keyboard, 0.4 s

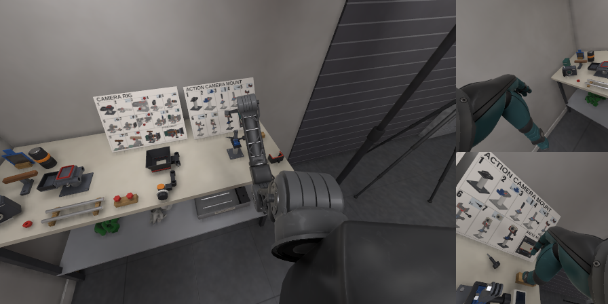R 77 537 743, 11 98 18, -2 -18 98, 25, tips 15 19 124, 15 75 125, 6 43 74, -10 40 66. L -476 294 -128, -12 98 16, 98 14 -12, 96, tips 15 12 123, 21 -106 124, 4 -106 125, -13 -107 122. Base. Head -86 46. Camera 1570, 0 72 69, 100 0 0

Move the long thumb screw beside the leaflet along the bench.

R> a30 f66 w26 k4 e14 l17
